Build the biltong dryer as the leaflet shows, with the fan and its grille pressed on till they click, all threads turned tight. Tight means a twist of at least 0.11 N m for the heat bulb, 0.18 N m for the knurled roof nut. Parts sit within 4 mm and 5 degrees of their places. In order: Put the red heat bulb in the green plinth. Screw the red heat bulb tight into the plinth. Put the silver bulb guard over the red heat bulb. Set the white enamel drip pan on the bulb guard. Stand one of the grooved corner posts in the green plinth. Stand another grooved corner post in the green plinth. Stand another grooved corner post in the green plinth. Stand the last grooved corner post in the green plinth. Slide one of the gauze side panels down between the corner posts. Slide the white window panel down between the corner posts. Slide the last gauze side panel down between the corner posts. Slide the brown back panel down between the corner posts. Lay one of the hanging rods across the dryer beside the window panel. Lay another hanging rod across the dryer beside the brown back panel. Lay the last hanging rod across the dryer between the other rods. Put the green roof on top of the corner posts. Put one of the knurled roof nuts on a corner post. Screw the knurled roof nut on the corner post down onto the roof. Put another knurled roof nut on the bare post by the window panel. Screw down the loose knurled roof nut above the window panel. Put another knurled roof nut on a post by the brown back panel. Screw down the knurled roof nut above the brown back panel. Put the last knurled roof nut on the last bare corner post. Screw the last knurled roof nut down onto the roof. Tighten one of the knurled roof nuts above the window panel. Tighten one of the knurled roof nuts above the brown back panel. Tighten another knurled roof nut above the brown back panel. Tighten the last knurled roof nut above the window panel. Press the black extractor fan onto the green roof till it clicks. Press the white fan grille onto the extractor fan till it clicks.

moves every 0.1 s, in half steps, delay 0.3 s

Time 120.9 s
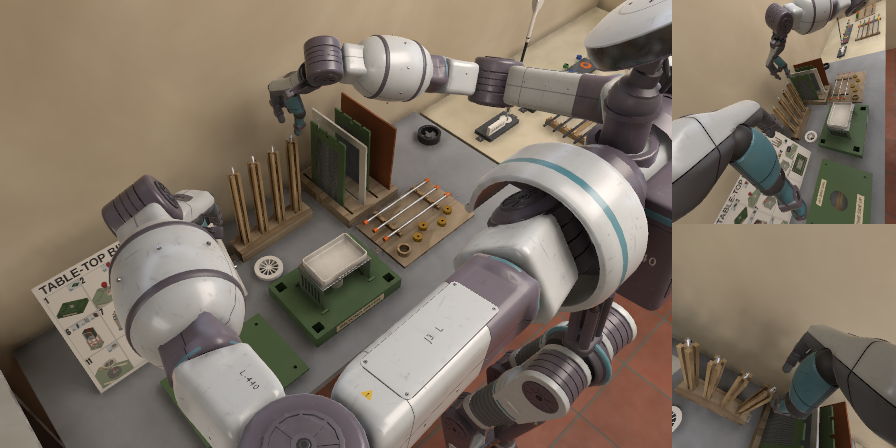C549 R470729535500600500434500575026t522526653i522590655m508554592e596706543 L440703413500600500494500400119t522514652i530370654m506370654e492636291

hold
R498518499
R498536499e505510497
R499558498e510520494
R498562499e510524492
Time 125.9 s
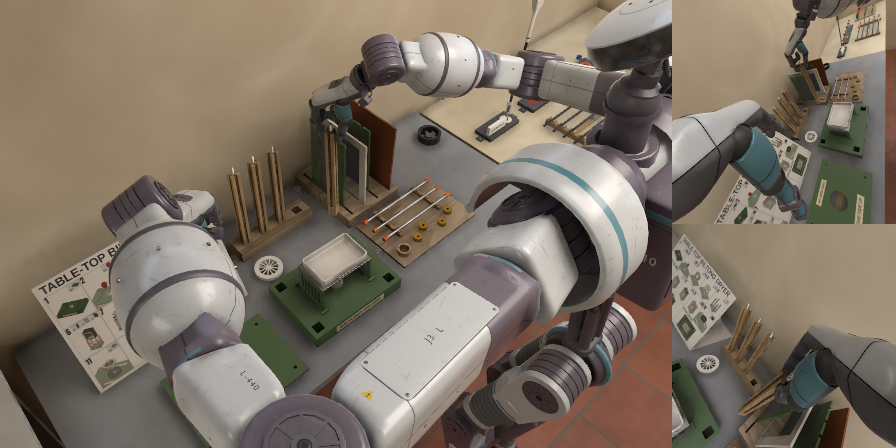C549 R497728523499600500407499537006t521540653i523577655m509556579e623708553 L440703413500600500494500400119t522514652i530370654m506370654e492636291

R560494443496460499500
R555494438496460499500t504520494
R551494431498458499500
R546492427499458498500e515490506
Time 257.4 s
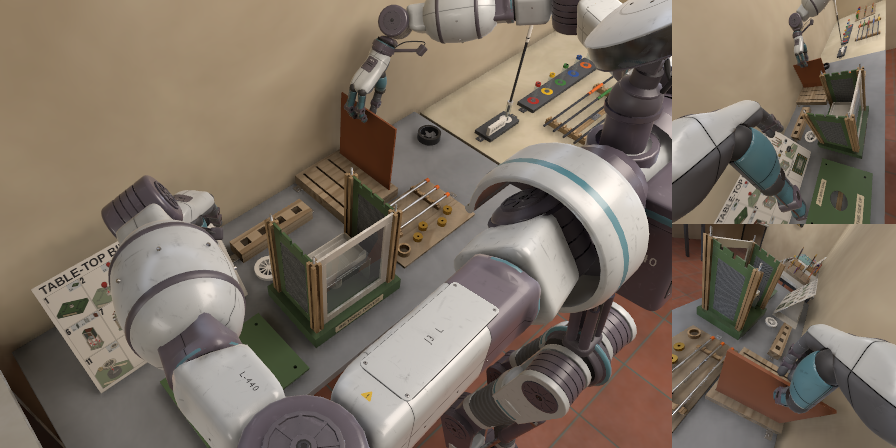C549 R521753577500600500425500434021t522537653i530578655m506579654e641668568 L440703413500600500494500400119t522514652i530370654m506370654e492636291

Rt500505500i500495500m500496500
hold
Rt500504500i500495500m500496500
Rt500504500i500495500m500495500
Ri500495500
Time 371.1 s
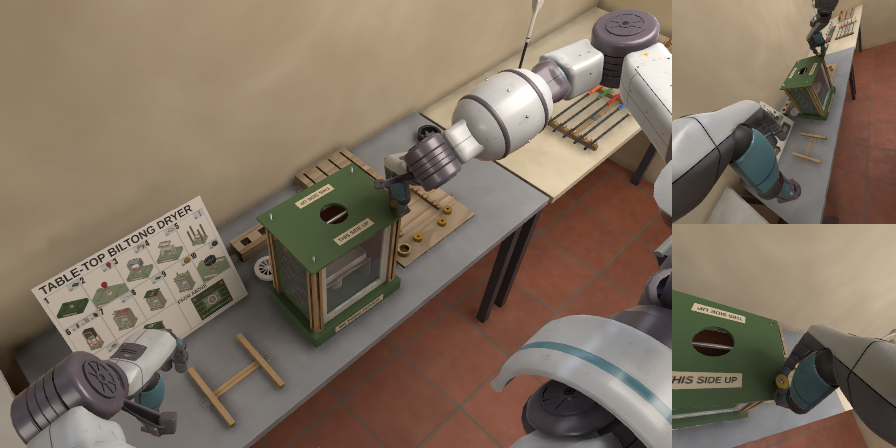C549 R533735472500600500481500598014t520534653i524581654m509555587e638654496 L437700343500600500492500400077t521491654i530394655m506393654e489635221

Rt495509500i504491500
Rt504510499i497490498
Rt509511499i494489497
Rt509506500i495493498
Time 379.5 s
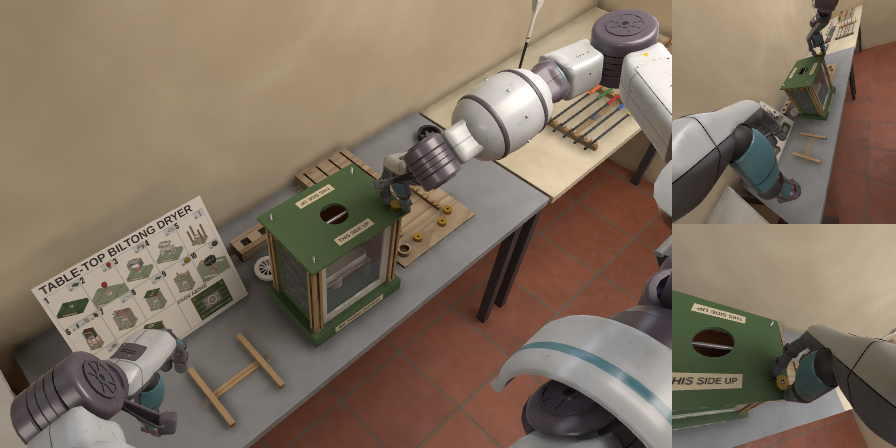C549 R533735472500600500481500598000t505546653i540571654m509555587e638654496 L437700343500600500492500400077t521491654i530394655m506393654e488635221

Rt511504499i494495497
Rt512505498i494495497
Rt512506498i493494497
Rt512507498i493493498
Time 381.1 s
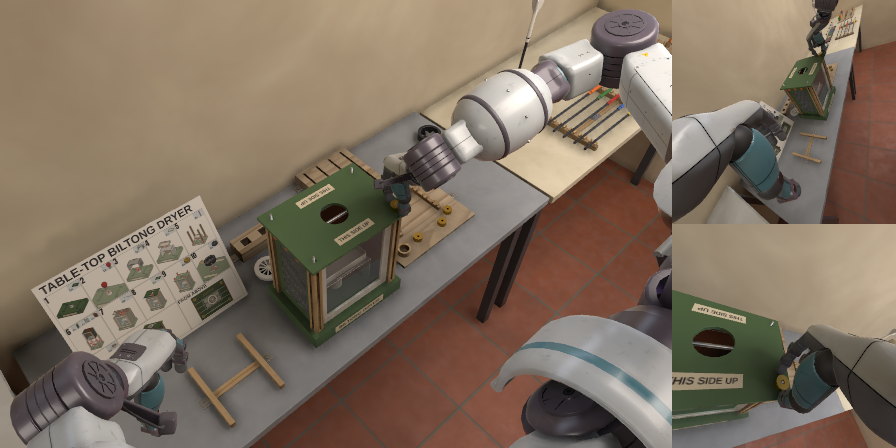C549 R533735472500600500481500598011t509536653i535579655m509555587e638654496 L437700343500600500492500400077t521491654i530394655m506393654e488635221

Rt509506500i494493498
Rt509504500i495494498
Ri495495498
Rt510505499i495495498
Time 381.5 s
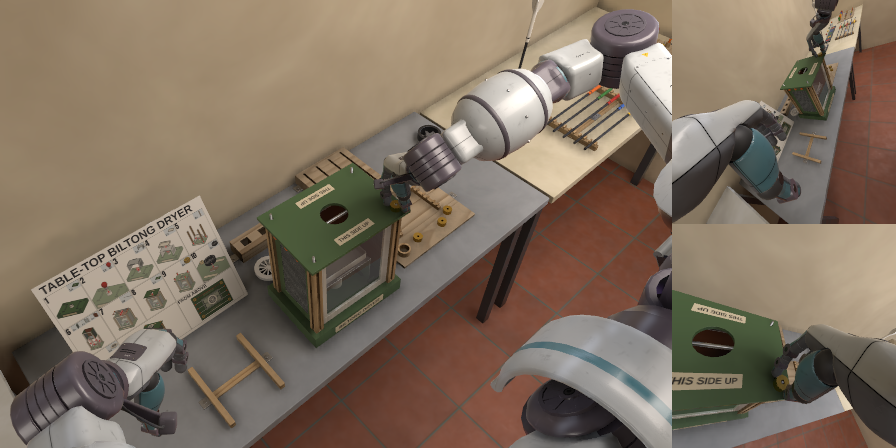C549 R533735472500600500481500598000t505546653i539570654m509555587e638654496 L437700343500600500492500400077t521491654i530394655m506393654e488635221

Rt511505498i494495497
Rt512505498i493495497
Rt512506498i493494497
Rt512508497i494493497
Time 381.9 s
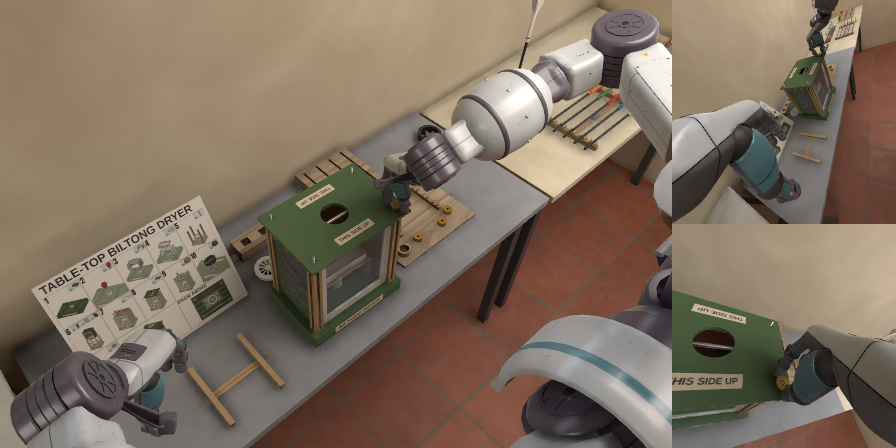C549 R533735472500600500481500598001t508543653i535573655m509555587e638654496 L437700343500600500492500400077t521491654i530394655m506393654e488635221

Ri496492497
Rt505500500i497502500
Rt503498500i499504500
Rt502496500i500506500
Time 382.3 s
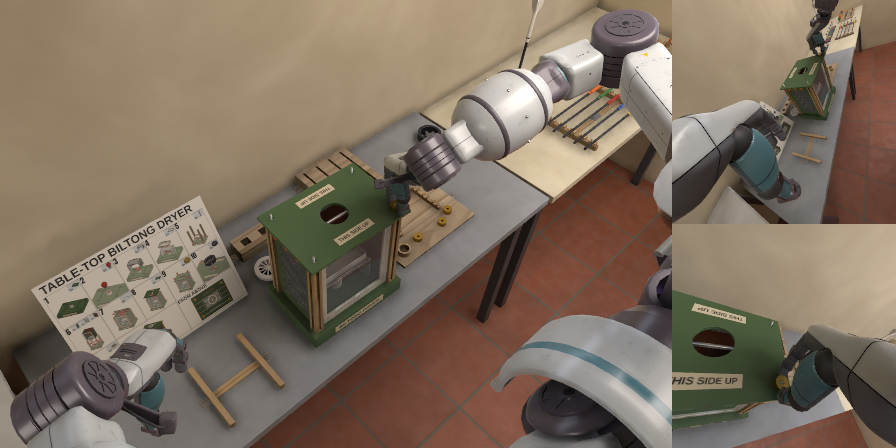C549 R533735472500600500481500598008t516538653i527577655m509555587e638654496 L437700343500600500492500400077t521491654i530394655m506393654e488635221

Rt497497499i503504500
Rt490500499i509500500
Rt485506500i514494500
Rt485509500i514491500
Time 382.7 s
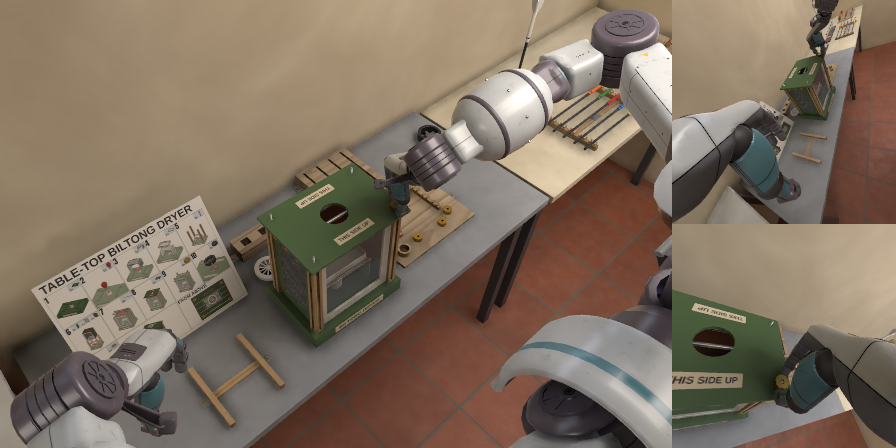C549 R533735472500600500481500598013t520535653i524581654m509555587e638654496 L437700343500600500492500400077t521491654i530394655m506393654e489635221

Rt492510500i508491500
Rt500510500i500491499
Rt507510500i495490498
R500502500t509510499i494490497
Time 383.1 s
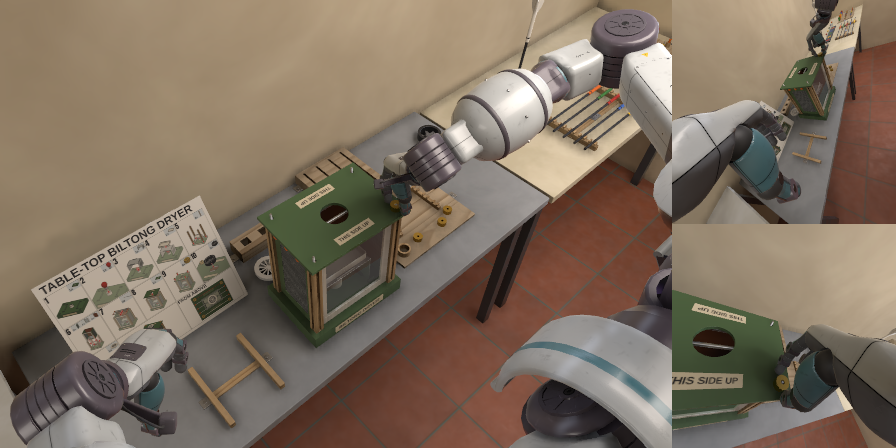C549 R533735472500600500481500598008t506538653i538577655m509555587e638654496 L437700343500600500492500400077t521491654i530394655m506393654e488635221

Rt509505500i495494498
Rt509504500i495495498
Rt511503499i495495498
Rt511504498i494495497
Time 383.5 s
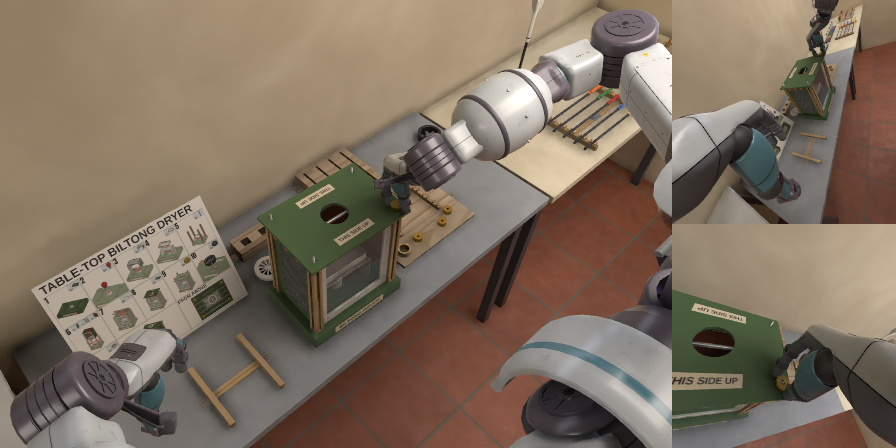C549 R533735472500600500481500598000t505546653i538570654m509555587e638654496 L437700343500600500492500400077t521491654i530394655m506393654e488635221

Rt512505498i494495497
Rt512506498i493495497
Rt513508498i494494498
Ri495493498
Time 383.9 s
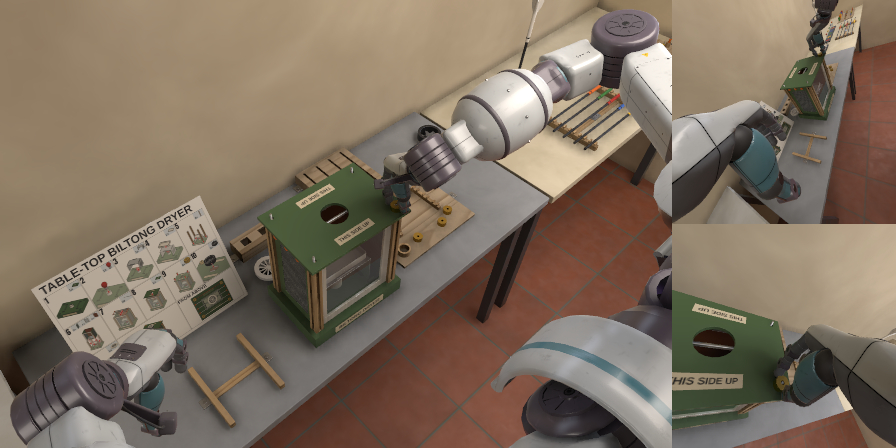C549 R533735472500600500481500598002t509542653i534573655m509555587e638654496 L437700343500600500492500400077t521491654i530394655m506393654e488635221

Rt510510497
Rt504498500i497503500
Rt503496500i499506500
Rt500496500i501506500
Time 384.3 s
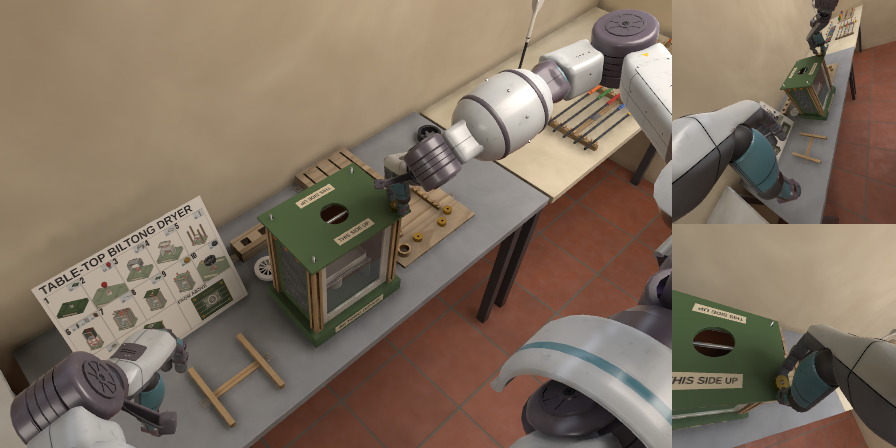C549 R533735472500600500481500598008t516538653i526577655m509555587e638654496 L437700343500600500492500400077t521491654i530394655m506393654e488635221

Rt494499500i507503500
Rt487503499i512497500
Rt484508499i515493500
Rt489510500i511491500
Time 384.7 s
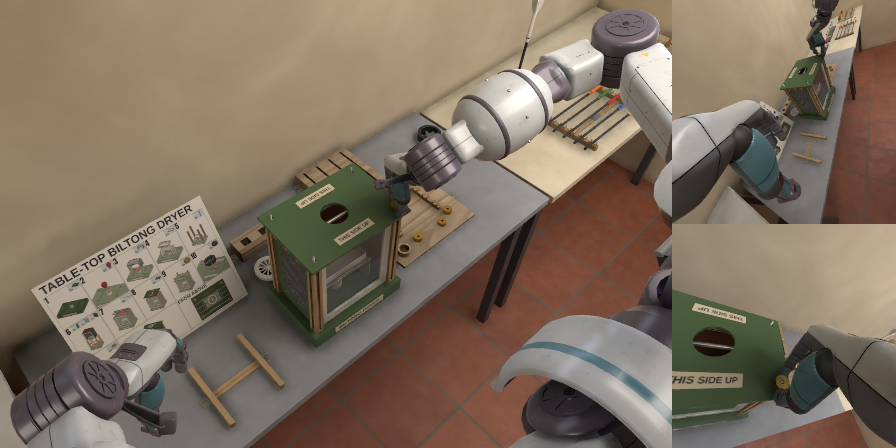C549 R533735472500600501481500598014t520534653i524581655m509555587e638654496 L437700343500600500492500400077t521491654i530394655m506393654e488635221

Rt497510500i504492499
Rt505510500i497491499
Rt509510499i494490498
Rt509505500i495493498
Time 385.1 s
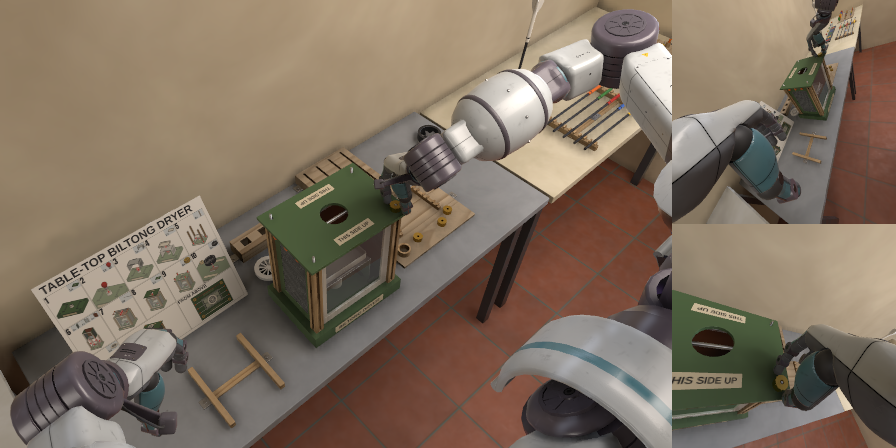C549 R533735472500600501481500598005t503540653i540575655m509555587e638654496 L437700343500600500492500400077t521491654i530394655m506393654e488635221

Ri495494498
Rt510504500i495495498
Rt510504499i494496498
Rt512504498i494496497
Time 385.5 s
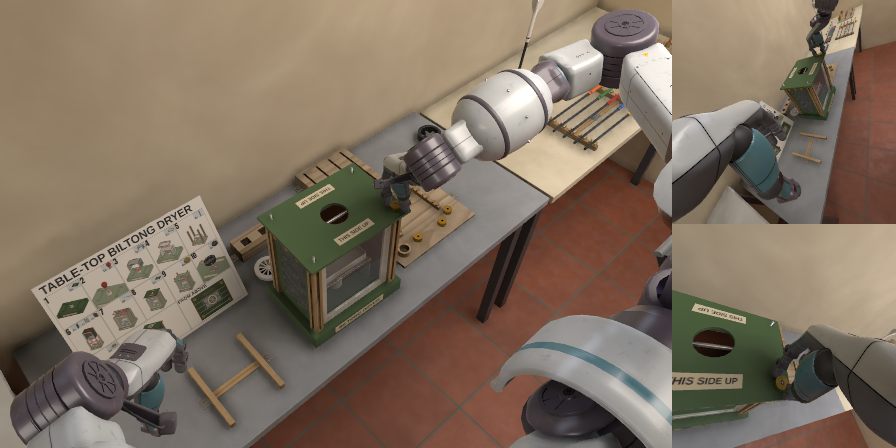C549 R533735472500600500481500598000t505546653i538570655m509555587e638654496 L437700343500600500492500400077t521491654i530394655m506393654e488635221

Rt512505498i493495497
Rt513507497i493494497
Rt513508498i494493498
Ri496493498
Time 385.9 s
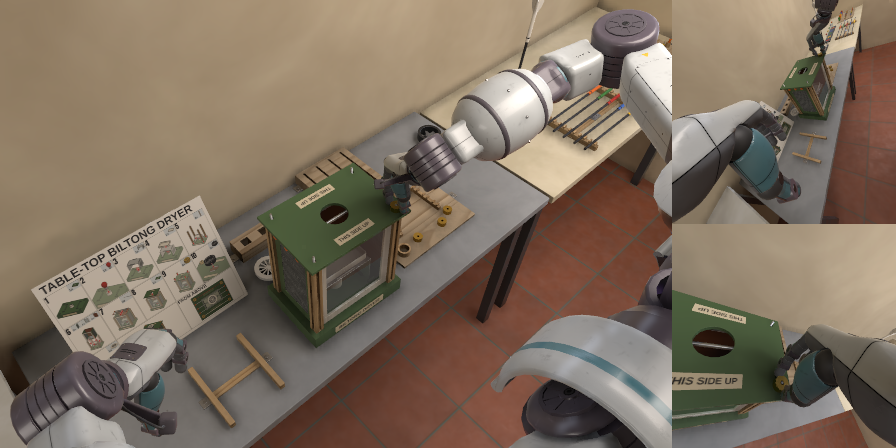C549 R533735472500600500481500598003t509542653i533574655m509555587e638654496 L437700343500600500492500400077t521491654i530394655m506393654e488635221

Rt505499500i497503500
Rt503496500i499505500
Rt502495500i500506500
Rt497497500i504504500
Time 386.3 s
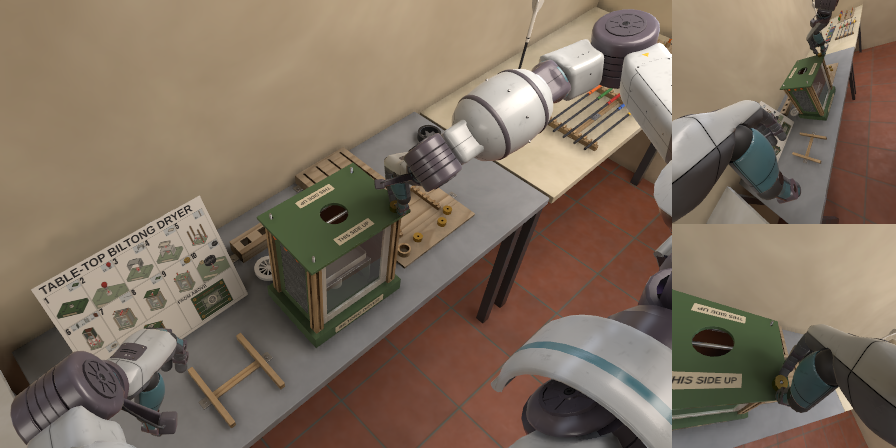C549 R533735472500600501481499598008t518538653i525577655m509555587e638654496 L437700343500600500492500400077t521491654i530394655m506393654e488635221

Rt489502499i510499500
Rt484507499i515494500
Rt486510500i514491500
Rt493509500i506492500
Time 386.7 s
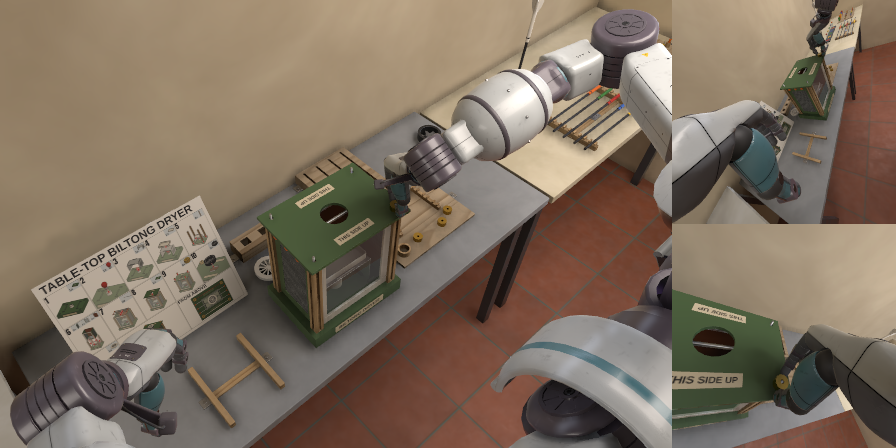C549 R533735472500600500481500598015t519533653i525582654m509555587e638654496 L437700343500600500492500400077t521491654i530394655m506393654e488635221

Rt502510500i499491499
Rt508510499i494490498
Rt510506500
hold
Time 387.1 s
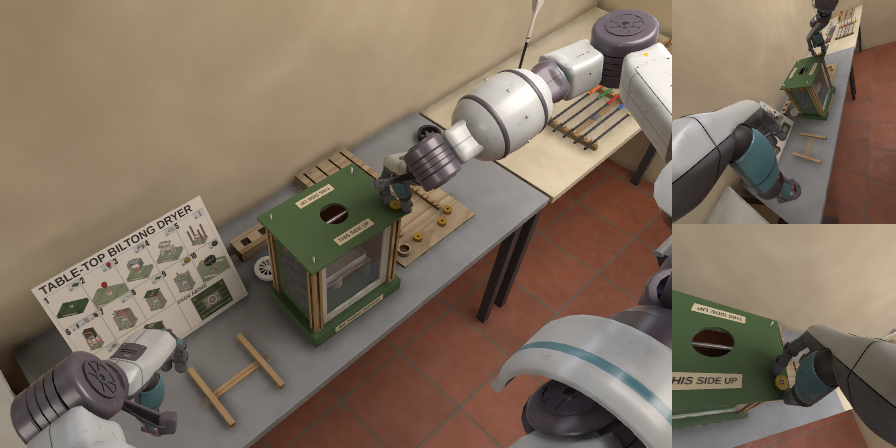C549 R533735472500600500481500598002t502542653i541574655m509555587e638654496 L437700343500600500492500400077t521491654i530394655m506393654e488635221

Rt509504500i495495498
Rt510504499i494496497
Rt511504498i493496497
Rt512505498i493495497
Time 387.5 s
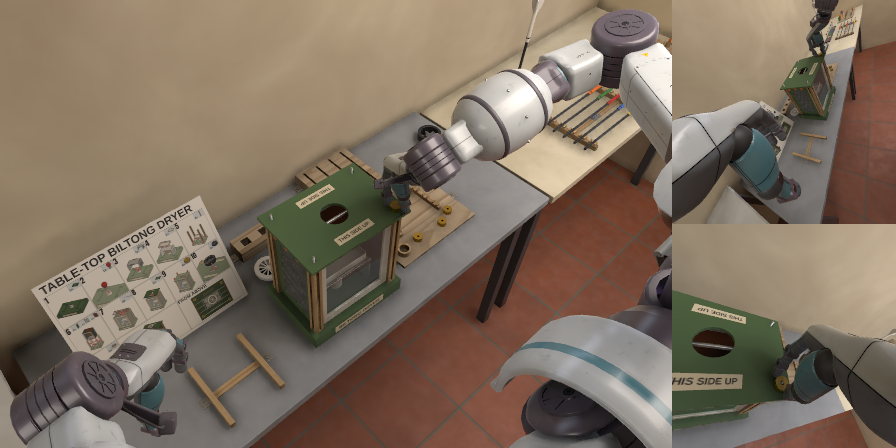C549 R533735472500600500481500598000t506546653i538570655m509555587e638654496 L437700343500600500492500400077t521491654i530394655m506393654e488635221

Rt513506498i494494498
Rt513508498i494494498
Rt512509498
Rt506499500i496502500
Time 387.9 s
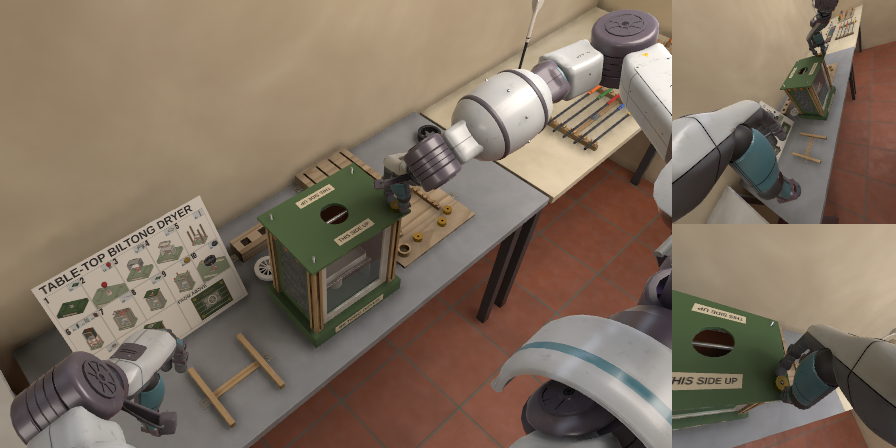C549 R533735472500600500481500598004t510541653i531575654m509555587e638655496 L437700343500600500492500400077t521491654i530394655m506393654e488635221

Rt504497500i498504500
Rt503495500i499506500
Rt500497500i502504500
Rt492500499i508501500
